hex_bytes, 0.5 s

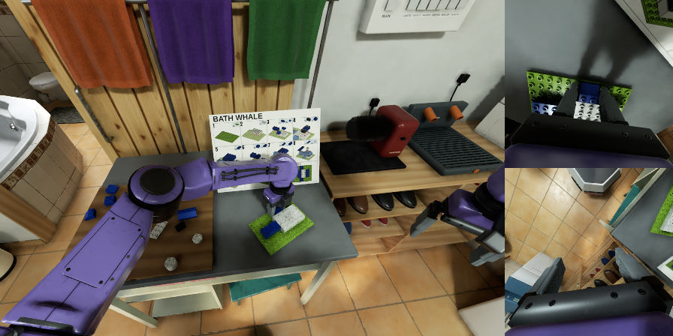R 397 401 190, 0 100 0, -82 0 57, 94. L 86 614 414, 0 100 0, 82 0 57, 40. Base. Camera 638, 0 70 71, 100 0 0

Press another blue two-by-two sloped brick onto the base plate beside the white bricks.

8008008008008008000008307B16848008017F391F800800800
